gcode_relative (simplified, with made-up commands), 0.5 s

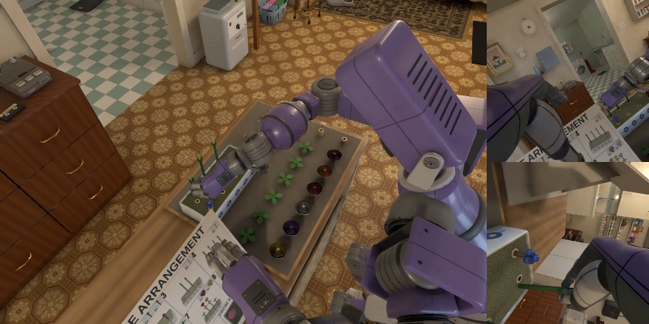R 628 138 154, 85 8 -52, -9 100 0, 0, tips 15 37 124, 16 56 126, 7 44 68, -10 41 61. L 343 350 352, 40 -26 -88, -83 29 -47, 96, tips 15 12 123, 21 -106 124, 4 -106 125, -13 -107 122. Base. Camera 223 503 909, 33 -52 -78, -88 -46 -7

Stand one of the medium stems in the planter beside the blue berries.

T1 G91 G1 X5.3 Y0.8 Z4.0 A3.3 B4.7 C0.1 S0.0
